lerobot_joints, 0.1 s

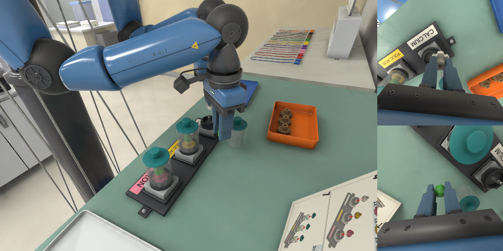R joints -27 16 88 0 -104 -15, 482 -12 111, 0 0 -100, -67 75 1, 20. L joints -14 -1 110 -1 -109 -37, 413 135 114, 0 1 -100, 77 64 0, 17. Torso joints 831. Base. Camera 574 -387 403, -35 74 -58, 92 39 -7
{"right_j1.pos": -26.7, "right_j2.pos": 15.6, "right_j3.pos": 88.1, "right_j4.pos": 0.3, "right_j5.pos": -103.8, "right_j6.pos": -15.0, "right_grip.pos": 21, "left_j1.pos": -14.1, "left_j2.pos": -1.0, "left_j3.pos": 109.6, "left_j4.pos": -0.6, "left_j5.pos": -108.9, "left_j6.pos": -36.5, "left_grip.pos": 18, "t1.pos": 830.6, "forward.pos": 0.0, "left.pos": 0.0, "turn_left.pos": 0.0}

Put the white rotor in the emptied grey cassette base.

{"right_j1.pos": -26.8, "right_j2.pos": 15.6, "right_j3.pos": 88.1, "right_j4.pos": 0.3, "right_j5.pos": -103.8, "right_j6.pos": -14.9, "right_grip.pos": 0, "left_j1.pos": -18.0, "left_j2.pos": -0.2, "left_j3.pos": 107.9, "left_j4.pos": 0.0, "left_j5.pos": -107.9, "left_j6.pos": -32.4, "left_grip.pos": 0, "t1.pos": 830.6, "forward.pos": 0.1, "left.pos": -0.2, "turn_left.pos": 0.0}
